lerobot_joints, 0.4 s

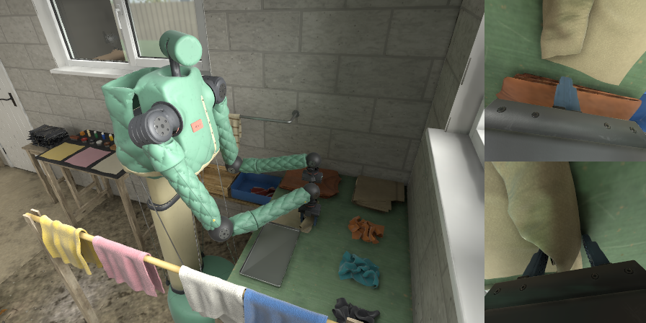R joints 22 -3 -50 81 15 -97 -40, 630 188 817, 0 0 -100, 100 0 0, 60. L joints -1 14 6 107 14 -107 -92, 594 402 872, 0 0 -100, -100 0 0, 0. Torso joints 945. Base. Camera 836 -1029 1974, -37 77 -53, 92 40 -6
{"right_j1.pos": 22.0, "right_j2.pos": -2.5, "right_j3.pos": -49.7, "right_j4.pos": 80.9, "right_j5.pos": 15.0, "right_j6.pos": -96.7, "right_j7.pos": -40.4, "right_grip.pos": 55, "left_j1.pos": -0.8, "left_j2.pos": 13.6, "left_j3.pos": 6.2, "left_j4.pos": 107.3, "left_j5.pos": 14.0, "left_j6.pos": -106.9, "left_j7.pos": -91.7, "left_grip.pos": 0, "t1.pos": 945.1, "forward.pos": 0.0, "left.pos": 0.0, "turn_left.pos": 0.0}

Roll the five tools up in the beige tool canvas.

{"right_j1.pos": 22.3, "right_j2.pos": -2.4, "right_j3.pos": -49.4, "right_j4.pos": 82.7, "right_j5.pos": 15.2, "right_j6.pos": -98.7, "right_j7.pos": -40.1, "right_grip.pos": 55, "left_j1.pos": -0.9, "left_j2.pos": 13.0, "left_j3.pos": 6.2, "left_j4.pos": 108.2, "left_j5.pos": 13.6, "left_j6.pos": -107.0, "left_j7.pos": -91.6, "left_grip.pos": 36, "t1.pos": 945.1, "forward.pos": 0.0, "left.pos": 0.0, "turn_left.pos": 0.0}
